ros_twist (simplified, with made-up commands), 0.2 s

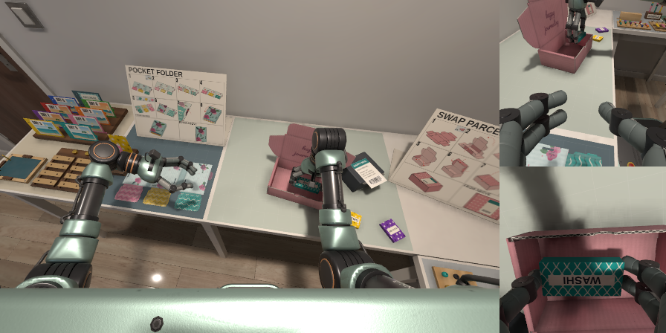R 489 -206 887, 0 0 -100, 32 95 0, 80, tips 0 -50 146, 12 48 146, -12 47 147. L 467 193 969, -1 -88 -47, -100 1 0, 34, tips 0 26 145, 12 -25 147, -12 -25 147. Base. Head 0 56. Camera 124 2 1545, 56 0 -83, 0 -100 0

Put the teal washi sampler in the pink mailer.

right_twist: {linear: {x: 0.003, y: 0.034, z: -0.150}, angular: {x: 0.00, y: 0.00, z: 0.00}}
right_gripper: {position: 0.066}
right_thumb: {thumb_x: 0.000, thumb_y: 0.000, thumb_z: 0.000}
right_index: {index_x: 0.000, index_y: 0.000, index_z: 0.000}
right_middle: {middle_x: 0.000, middle_y: 0.000, middle_z: 0.000}
left_twist: {linear: {x: 0.000, y: 0.000, z: 0.000}, angular: {x: 0.00, y: 0.00, z: 0.00}}
left_gripper: {position: 0.033}
left_thumb: {thumb_x: 0.000, thumb_y: 0.000, thumb_z: 0.000}
left_index: {index_x: 0.000, index_y: 0.000, index_z: 0.000}
left_middle: {middle_x: 0.000, middle_y: 0.000, middle_z: 0.000}
cmd_vel: {linear: {x: 0.000, y: 0.000}, angular: {z: 0.00}}
head: {pan: 0.00, tilt: 0.00}
